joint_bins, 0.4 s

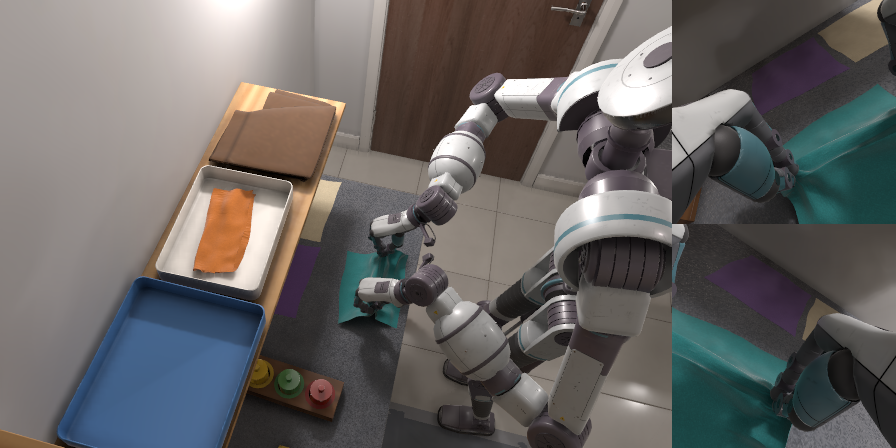R joints 41 44 -78 126 5 -80 82, 447 -57 69, 1 5 -100, 100 1 1, 0, tips 21 47 152, 30 58 153, 4 59 153. L joints -3 24 -23 129 -1 -76 37, 441 129 70, 2 -5 -100, -100 -3 -2, 0, tips 21 -49 153, 31 -58 154, 6 -61 153. Torso joints 569. Base. Camera 420 898 1522, 10 -57 -82, -97 -23 4

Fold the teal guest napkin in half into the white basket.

132 129 133 139 134 118 125 0 128 128 128 128 128 128 128 128 128 135 130 129 138 133 115 126 0 128 128 128 128 128 128 128 128 128 128 128 128 128
